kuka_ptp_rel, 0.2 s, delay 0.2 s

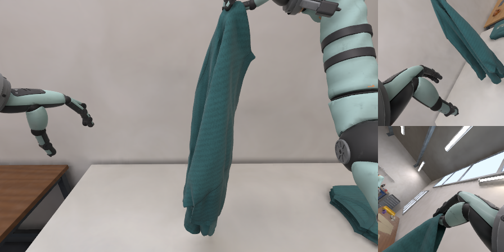R joints 96 30 5 49 129 -93 -6, 535 -81 1586, 14 84 -53, 9 52 85, 0, tips 9 33 104, 18 37 104, 3 41 106. L joints 87 96 -44 125 119 -77 57, 403 224 1362, 24 -11 -97, -88 41 -26, 70, tips 13 2 105, 18 -81 106, 3 -81 105. Torso joints 363. Base. Head 0 24. Camera 101 0 1526, 90 0 -43, 0 -100 0

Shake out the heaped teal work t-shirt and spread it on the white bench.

R: PTP_REL {A1 -0.01, A2 0.06, A3 0.03, A4 0.00, A5 0.06, A6 -0.07, A7 0.04}
